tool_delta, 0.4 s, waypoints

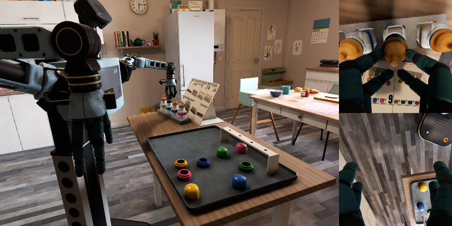R -165 199 394, 0 100 0, -16 0 99, 112, tips 19 -66 131, 19 66 131, -19 66 131, -19 -66 131. L -4 337 1534, 0 100 -2, -40 1 92, 27, tips 18 20 131, 19 -23 131, -19 -10 128, -19 11 128. Base. Camera 492, -1 29 96, 100 5 0

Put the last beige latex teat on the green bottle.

R500499500t500500500i500500500m500500500r500500500 L500500505499499500486t500492498i500513497m500500500r500500500 B500500500
